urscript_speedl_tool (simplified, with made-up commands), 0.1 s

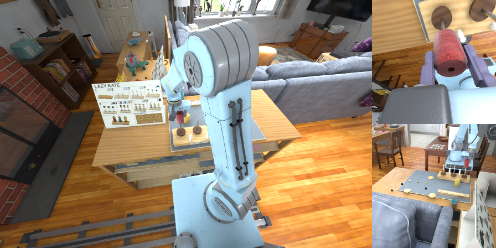R -54 495 446, 0 100 0, 99 0 14, 43. Base. Head -10 52. Camera 716, 0 79 62, 100 0 0

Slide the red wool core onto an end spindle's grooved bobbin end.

speedl(in_tool([0.000, -0.004, 0.071, 0.00, 0.00, 0.00]), a=5)
rq_move(134)
set_base([0.000, 0.000, 0.00])
set_head([0.00, 0.00])
